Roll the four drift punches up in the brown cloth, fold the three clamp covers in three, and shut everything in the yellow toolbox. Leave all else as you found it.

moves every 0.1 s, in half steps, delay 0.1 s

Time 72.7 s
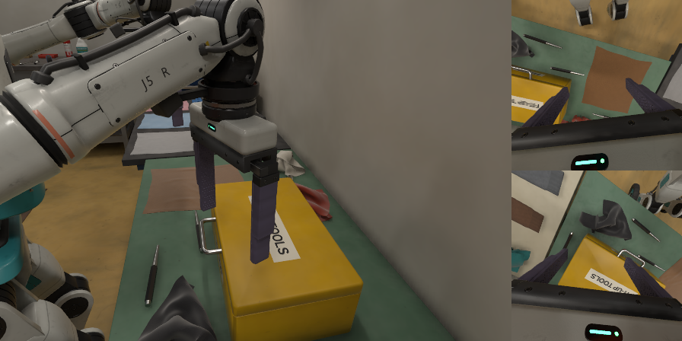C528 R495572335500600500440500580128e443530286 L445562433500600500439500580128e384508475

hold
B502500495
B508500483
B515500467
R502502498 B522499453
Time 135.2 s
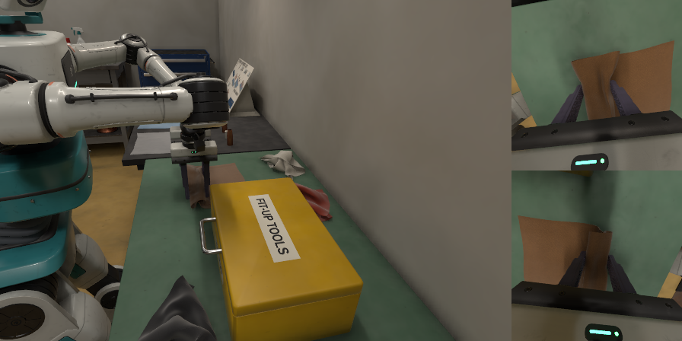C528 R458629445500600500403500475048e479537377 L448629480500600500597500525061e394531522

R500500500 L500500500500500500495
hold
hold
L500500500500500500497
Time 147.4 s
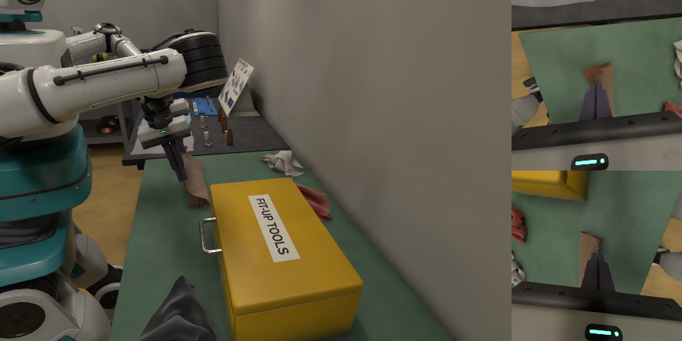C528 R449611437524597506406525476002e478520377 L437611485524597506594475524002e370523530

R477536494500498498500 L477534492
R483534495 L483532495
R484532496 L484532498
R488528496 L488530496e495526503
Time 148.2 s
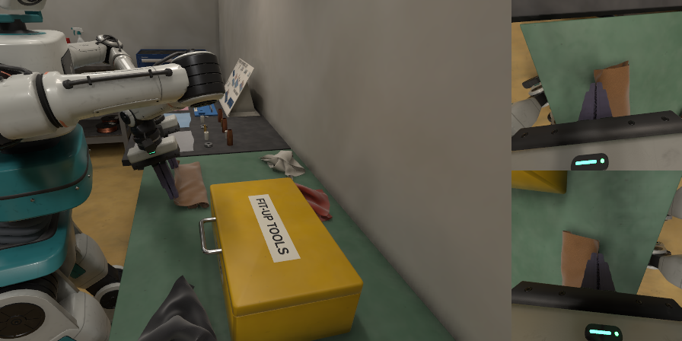C528 R443624435525597506407526475002e476528384 L431624483525597506594475524002e368533532

hold
hold
hold
hold
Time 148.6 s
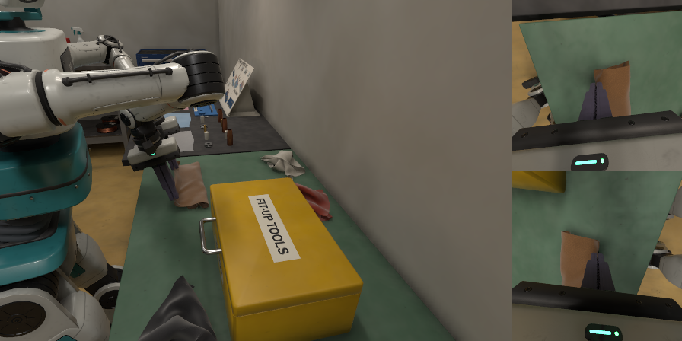C528 R443625435525597507407526475002e476528384 L431624483525597506594475524002e368533532

hold
hold
hold
hold
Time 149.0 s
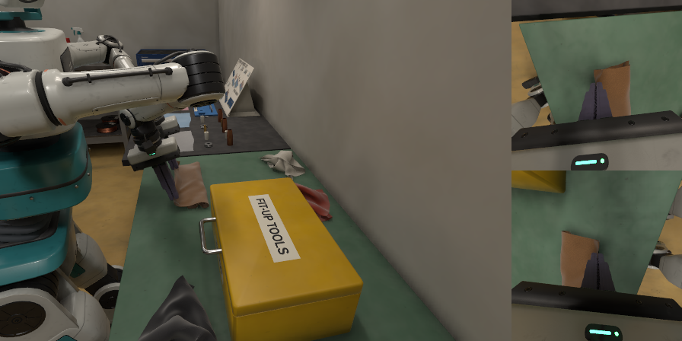C528 R443625435525597507407526475002e476528384 L431624483525597506594475524002e368533532

hold
hold
hold
hold
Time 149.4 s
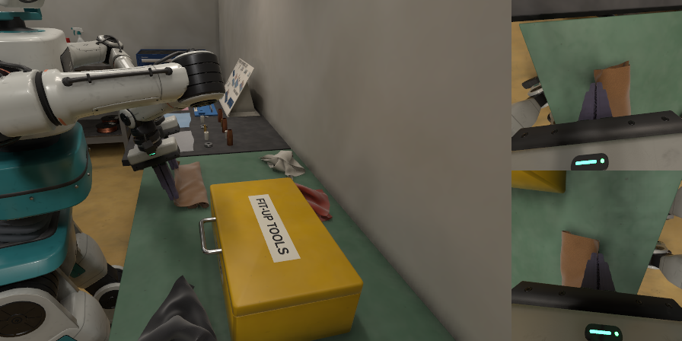C528 R443625435525597507407526475002e476528384 L431624483525597506594475524002e368533532

hold
hold
R502504500500500502500 L500504500
R502508500497500504500 L500508500499500504500
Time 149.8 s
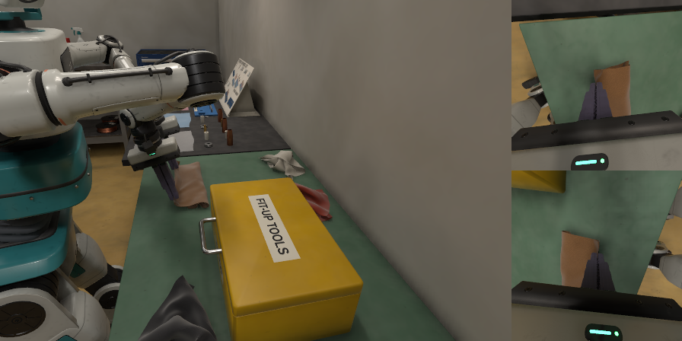C528 R443625435525597507407526475002e476528384 L431624483525597506594475524002e368533532

R502510500497500506500 L502510500499500506500
R500508500499500508512 L500508500497500508512
R498506500498500510500 L496506499496500510500
R494506499498500510515 L492506499498500510515
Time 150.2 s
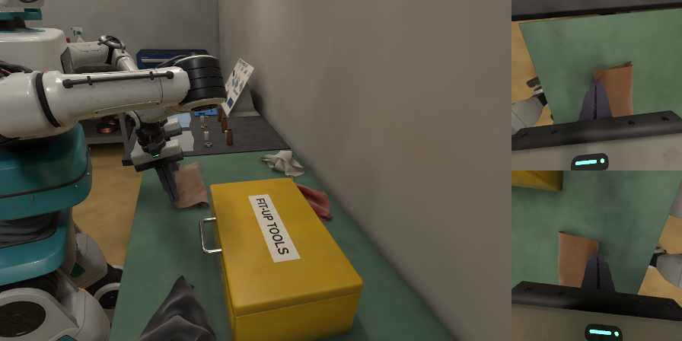C528 R443627435520598505405520475002e477529382 L431626483520598505595480525002e370533531

R486508496496500514500 L486508498498500512500
R481506495496500516503 L483508495496500516515
R479502495495502517500 L479502493495500519500
R476496496495500519507 L477496492495500521507
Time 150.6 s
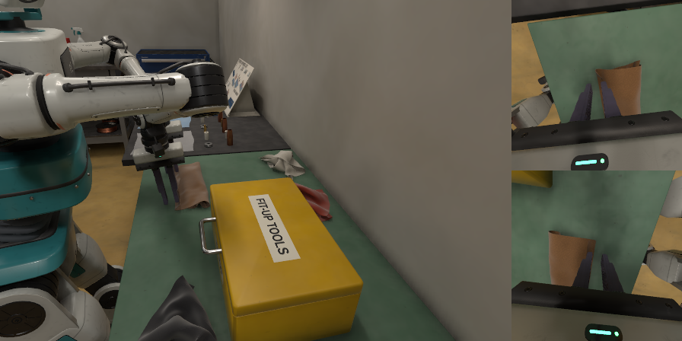C528 R440628434509600502404509475021e478532380 L428628482509600502596491525020e372533531

R484488501496500516500 L487486490496500514500
R497478506499500508512 L501478492499500506512e513482496
R512468512 L516468490
R522462516500500500509 L528462490500500502509
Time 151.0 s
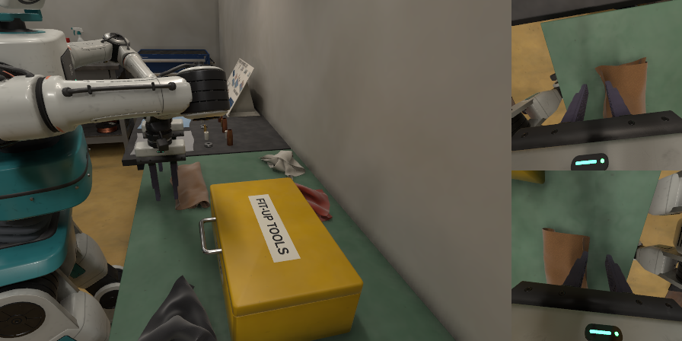C528 R438624435500600500403500475039e479533378 L426624480500600500597500525039e375531530

R529468521 L535468493
R535482522500500500507 L537482496500500500507
R541488521e500492498 L545488499
R546492519500500500505e500492498 L551492500500500500504
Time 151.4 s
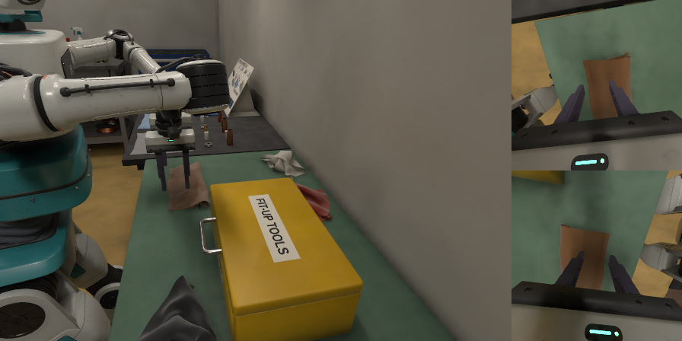C528 R445618440500600500403500475055e479530376 L434618479500600500597500525055e381528528

R548496520 L552496502
R548498520 L548498503
R540498516 L540498504
R528498513 L530498505
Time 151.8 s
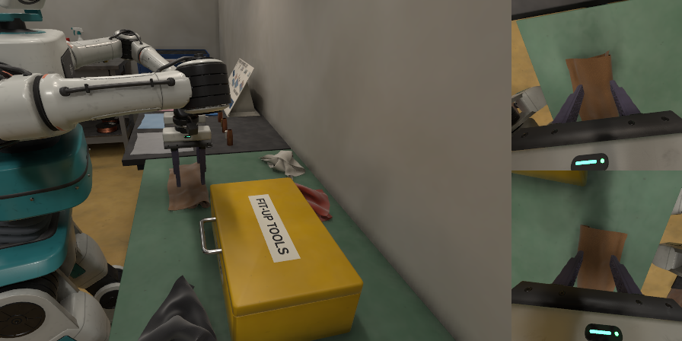C528 R455617444500600500403500475060e480529376 L445617480499600500597501525059e389528524

R515500506 L516500502
L506500501500500498503
R500500500
hold
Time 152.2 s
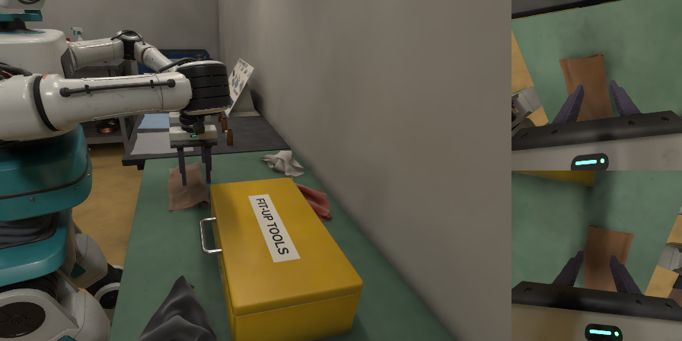C528 R458617445500600500403500475060e480530376 L448617480500600500597500525059e391528523

hold
hold
hold
R502506500 L500508500
R504516501500500500503 L502516500500500500495
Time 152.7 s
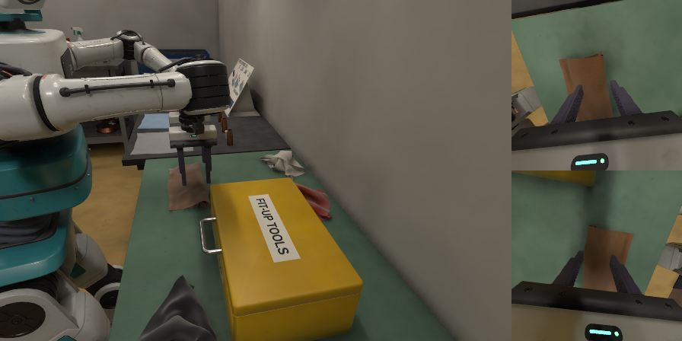C528 R458617445500600500403500475060e480530376 L448617480500600500597500525062e391528523

R504524503 L502522500
R504526503 L502526500
R502524500 L502526500
R502524498 L502524500
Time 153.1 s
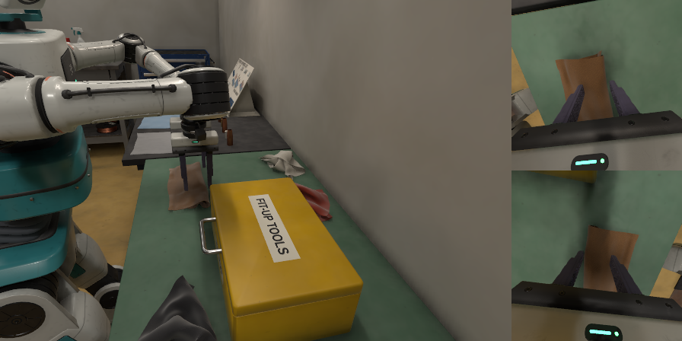C528 R459622445500600500403500475064e480533376 L449622480500600500597500525057e392530523

R502522500 L500520500
R500518500 L500518500
R498516500 L500516502
R500514500 L500514500
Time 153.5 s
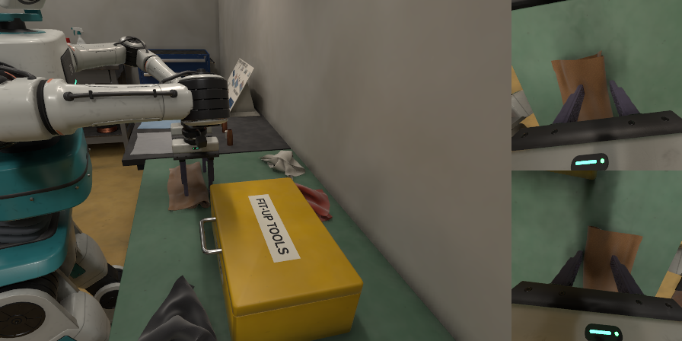C528 R459627445500600500403500475063e479536377 L449627480500600500597500525057e393533523

R502510500e499496506 L500512500
R502508500e499496504 L500508500e504498499
R500504500
L502502500
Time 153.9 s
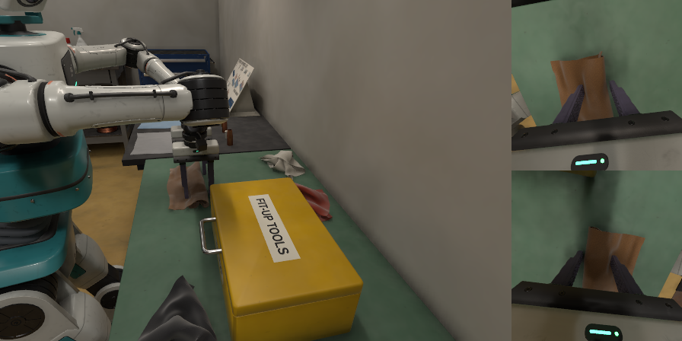C528 R459629445500600500403500475064e479536377 L449629480500600500597500525057e393534522

hold
hold
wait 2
R498502500500500500494 L498500500500500500496
R496502499500500500489 L498500500500500500492
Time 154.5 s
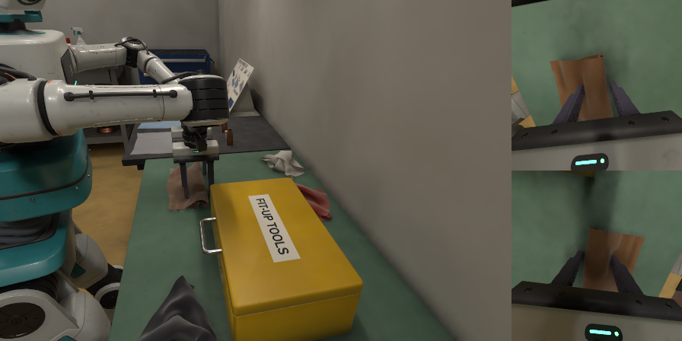C528 R459629445500600500403500475063e479536377 L449629480500600500597500525057e393533522

R496502499 L498502500
R496500499498500498484 L498502500500500500488
R496500499 L496502499
R496502499500500500494 L496502499500500500496
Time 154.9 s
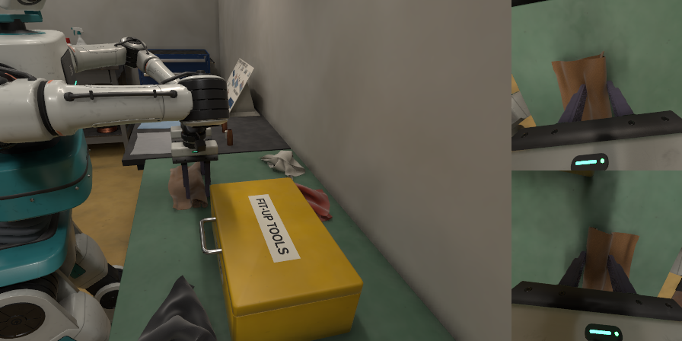C528 R458629445500600500403500475048e479536378 L448629480500600500597500525046e393533522

R496502499
R496500499 L498500500
hold
hold
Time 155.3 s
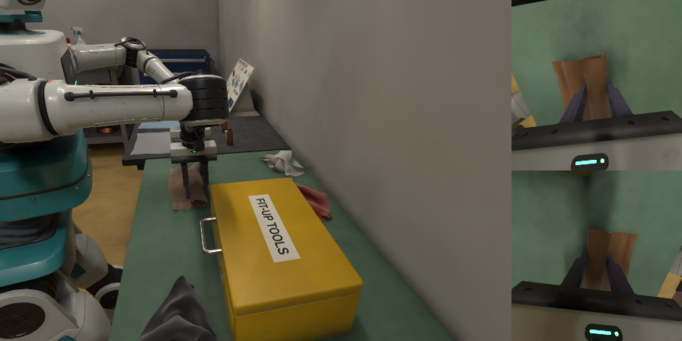C528 R457629445500600500403500475043e479536378 L448629480500600500597500525043e393533523

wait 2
R500500500500500500490 L500500500500500500490
R500500500500500500490 L500500500500500500490
R500500500500500500490 L498500500500500500490
hold
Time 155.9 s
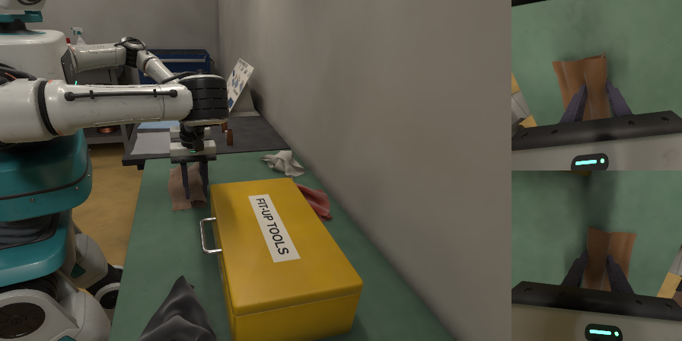C528 R457629445500600500403500475043e479536378 L448629480500600500597500525043e393533523

hold
R502502500500500500490 L500502500500500500490
R502502500500500500490 L500502500500500502490
R500504500500500500492 L502504500500502502491
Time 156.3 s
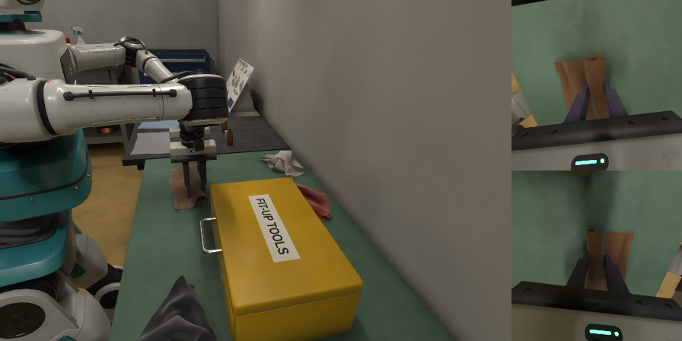C528 R457628445500600500403500474033e479536378 L448629480501600500597499526033e392533523

hold
L500508500500500500500
R502508498
R502508498498502500490 L500508500500500500493
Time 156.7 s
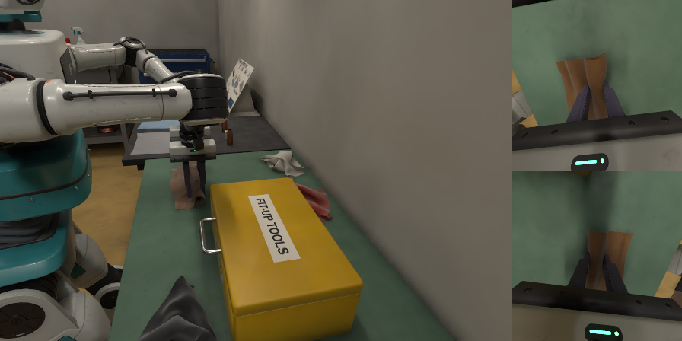C528 R457628445500600500403500474029e479536378 L448628480500600500597500525028e392533523

R502508498498502500490
hold
hold
R502510498500500498500
R502510498500500498504
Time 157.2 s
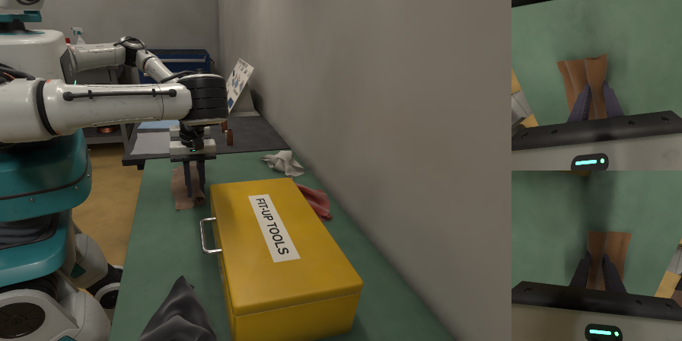C528 R457628445500600500403500475027e479536378 L448628480500600500597500525026e392533523

hold
hold
R504506499 L500504500
R504502499 L500500500
R502494498498500498500 L500494500
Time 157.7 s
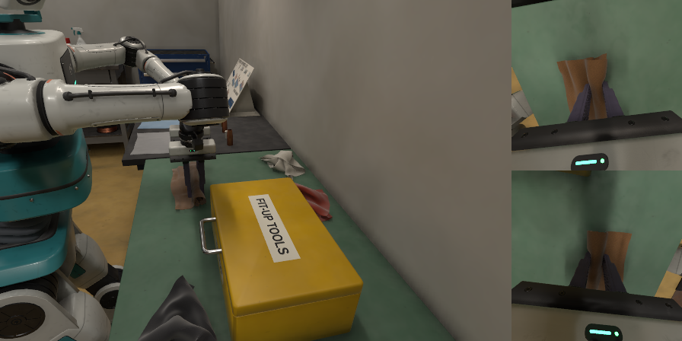C528 R457628445500600501403500475027e479536377 L448628480500600500597500525026e392533523

R502486498499500496500 L502486502501500496500
R504480501501500494500 L502480502503500494500
R502474502503500492500 L504476501503500492497
R502470500504500490500 L506472499502500490500
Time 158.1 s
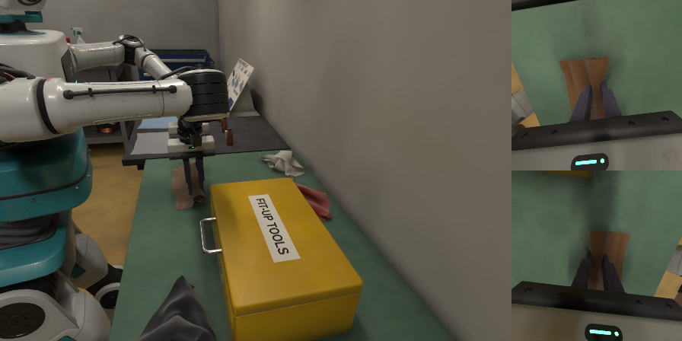C528 R457625445503600501403503474021e479534378 L448625480503600501597497525021e391531523

R504474501502500490500 L506472501502500490490
R504484503501500494500 L502484500503500494490
hold
L502502500500500500510
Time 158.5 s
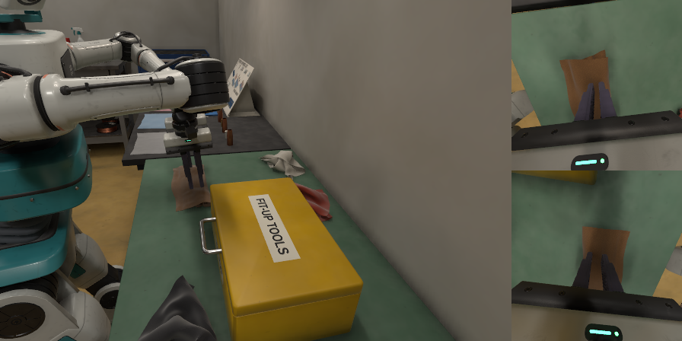C528 R458620445509600502404509475021e479530378 L449620480509600503596491525011e388529525

hold
hold
R500500500 L500500500
hold
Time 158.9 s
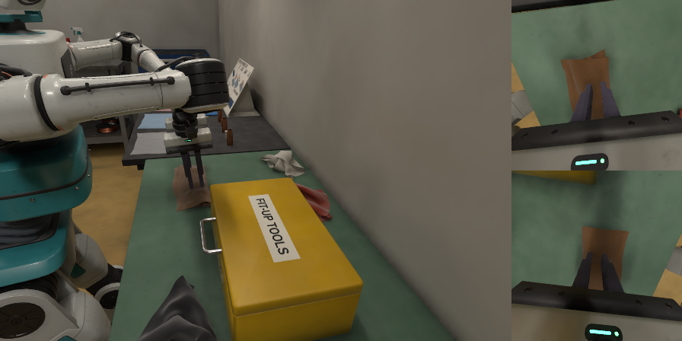C528 R458620445509600502404509475021e479530378 L449620480509600503596491525021e389529525

R498500498 L498500502
R493500493500500502500 L490500502500500502500
R488500488499500504500 L479500505499500504500
R483500481499500504500 L470500508499500506500
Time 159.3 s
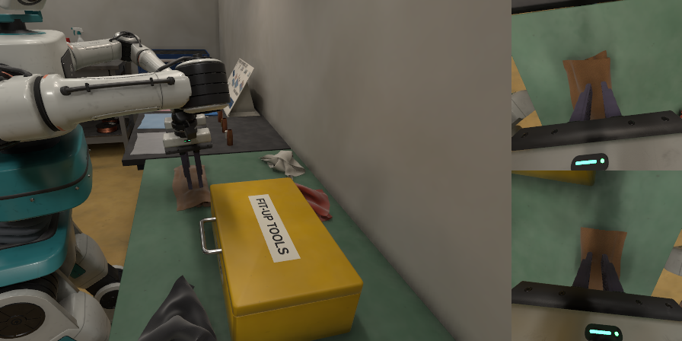C528 R457620444508600502404508474021e479530377 L447620480508600502596492525021e388529525

R479500479499500506500 L466500509499500506500
R477500478497500506500 L464500511499500506500
R475506480497500506500 L462504510497500506500
R474516482499500506500 L464516509497500506500
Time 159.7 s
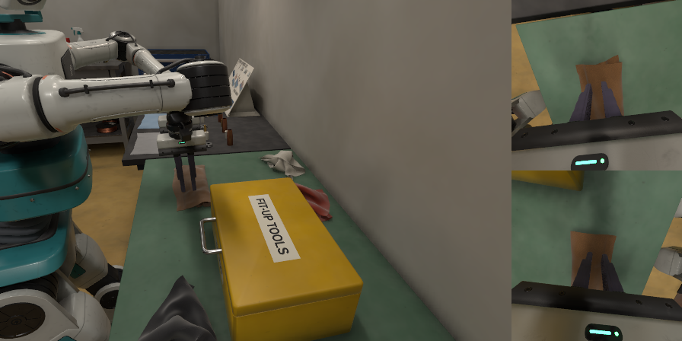C528 R452620440504600501403504474021e480530375 L440620483504600501597496525021e383529527

R478524484 L469526505
R485526490500500502500 L479526503499500504500
R491524495 L488524502
R496520497 L496520501
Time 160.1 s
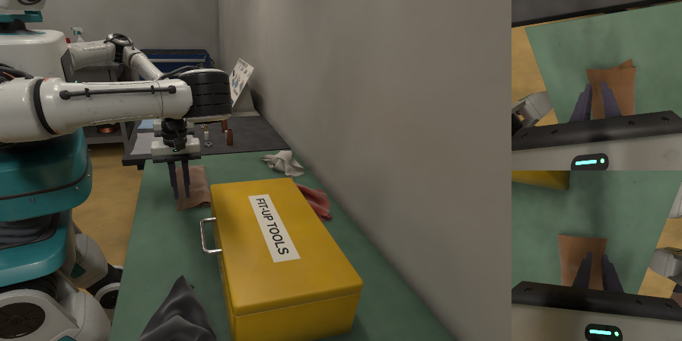C528 R448625437502600501403502474021e481533374 L434625484501600500597499525021e379531529

R500516500 L500516502
R500514500 L500514500
R500512500 L500512500
R500510500 L500512500
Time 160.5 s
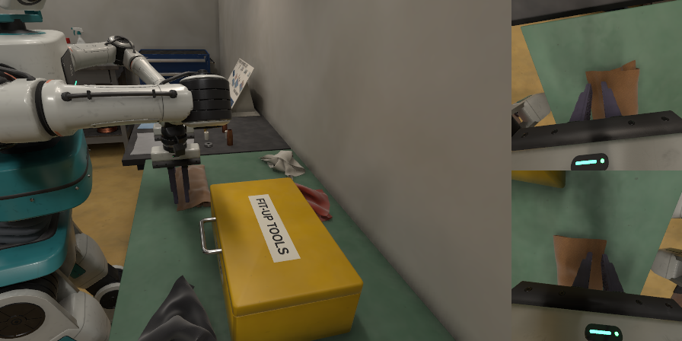C528 R448629436501600501403502474021e480535374 L434628484501600500597499525021e379533529

R500508500 L500512502
L500508502
R500504500
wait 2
R500504500500500502497 L500506502500500500497
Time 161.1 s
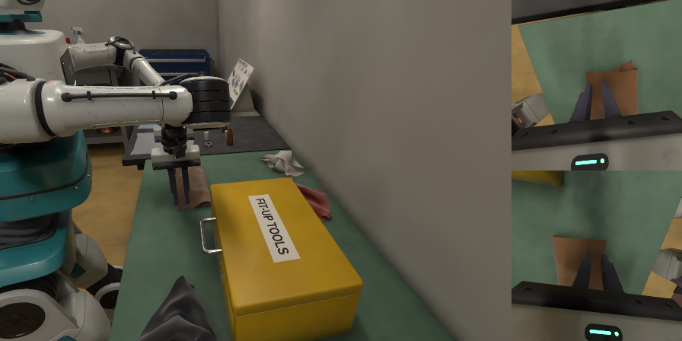C528 R448630436502600501403502474021e480536374 L434629484501600500597499525021e380534529

hold
hold
R500504500498500500496
R502504500
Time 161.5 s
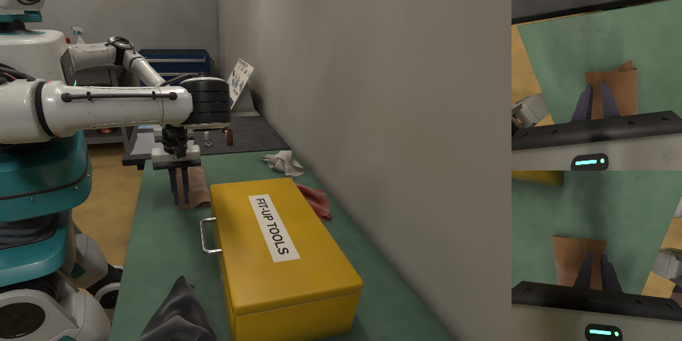C528 R447630436501600500403501474017e481536374 L434629484502600500597498525018e379534529

hold
R502504500500500500497 L498506500500500502497
R504504501500500500509
R506504501500500498497e500492502 L500506502500500502497
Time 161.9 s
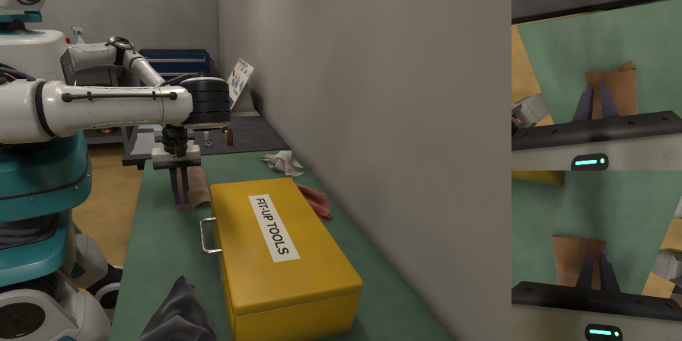C528 R448630437501600500403501474014e480536374 L434629484502600500597498525015e380534529

L502506502
R504504501500500500492 L502506502500500502494
R506504501500502500492 L504506503500500502494
R506504501500502500495 L502506500500500502495
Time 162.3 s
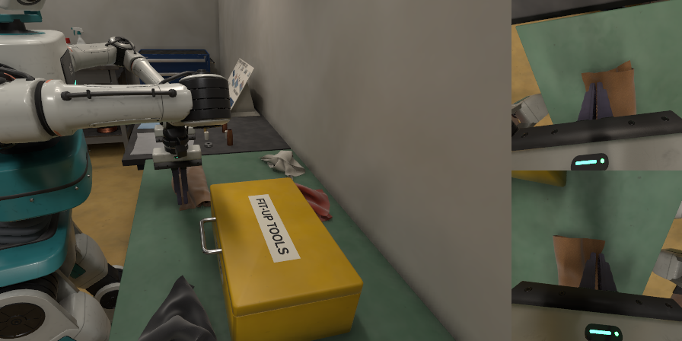C528 R448630437501600500403501474006e480535375 L435629484501600500597499525003e380534528

R508504501 L504506503
R510504502 L506506503
hold
hold
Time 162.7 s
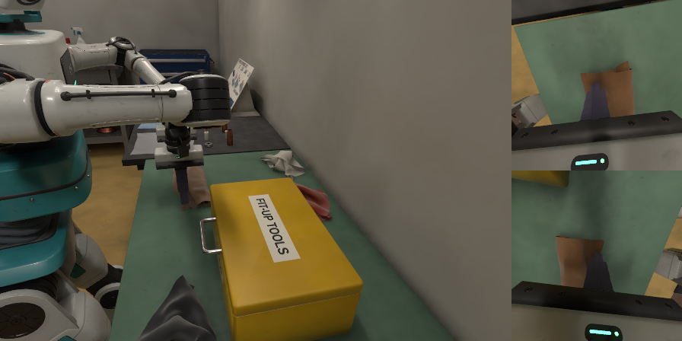C528 R450630437501600500403501475000e480535374 L436629484501600500597499525000e381534528

R502504498
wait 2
L500502500
L498498500
R502502498500500502500 L496494499e498492500
L494492499500500502500e500488500
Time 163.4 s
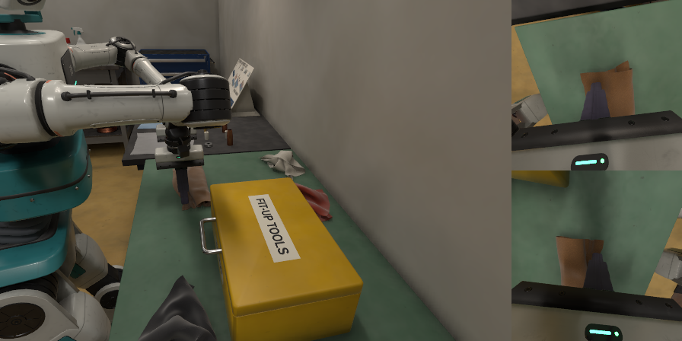C528 R450630437501600500403501475000e480535374 L435629484501600500597499525000e381534528

L490494498
R498504500 L486498496
R496502499 L483504495
R494502499 L486504498
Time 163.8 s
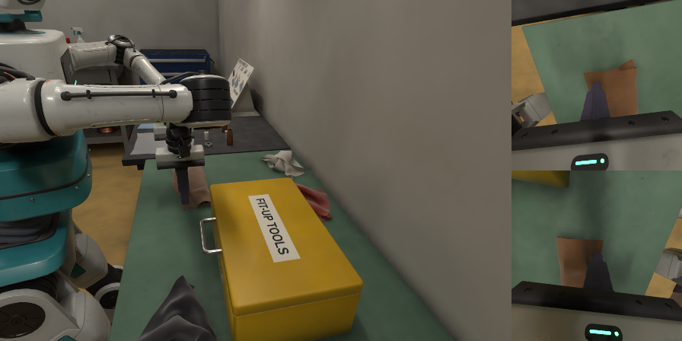C528 R450630437500600500403500475000e481535374 L433628484500600500597500525000e380532528

R494504497 L490508498
R492504497 L494510497
R490504496 L496508499
R486504496 L494504499
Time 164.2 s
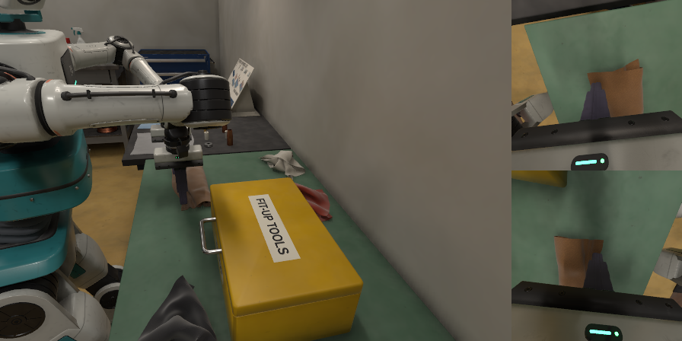C528 R449630437500600501403501475000e481535374 L431630483500600500597500525000e379533529

R483504495 L490504498
R481504493 L488504498
R479504493 L486504496
R481504493 L486504496
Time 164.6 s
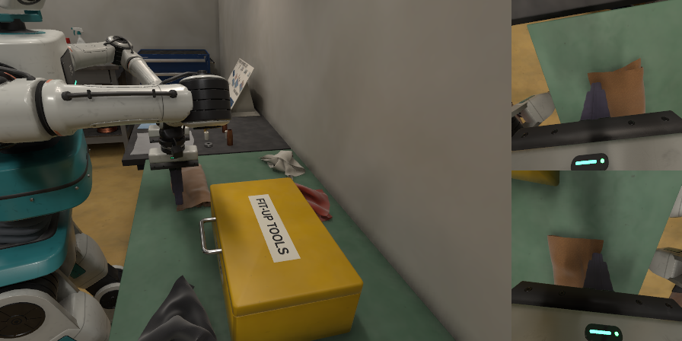C528 R445630436500600501403501475000e480536375 L429630483500600500597500525000e378533529

R483504495 L488504498
R486502496 L490502498
R492498497 L494498499
R496494499498500500517 L498494502500500500517
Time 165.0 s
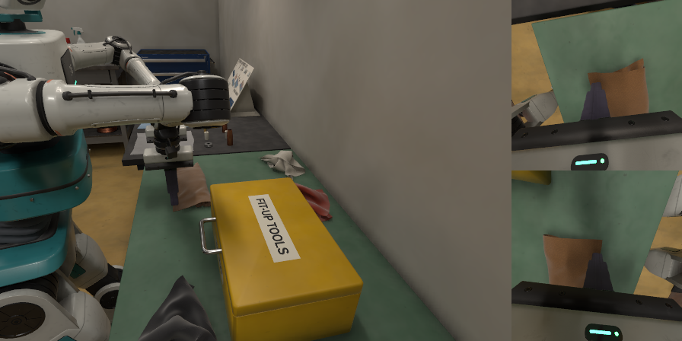C528 R442630435500600501403501475000e480536375 L427630482500600500597500525000e377533530

R500488500 L502488502
R502484500500500500525 L504484501500500500525
R508486501 L508486501
R512492504500500500505 L510492502500500500516
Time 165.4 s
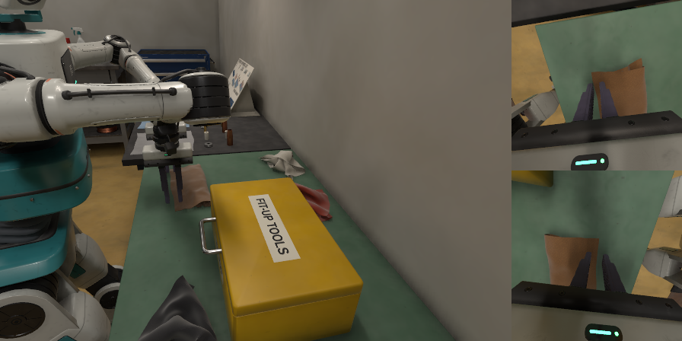C528 R442627435501600500403501475025e480535375 L428627482500600500597500525024e376532530

R510496504 L510496504
R508498501 L510498502
hold
hold
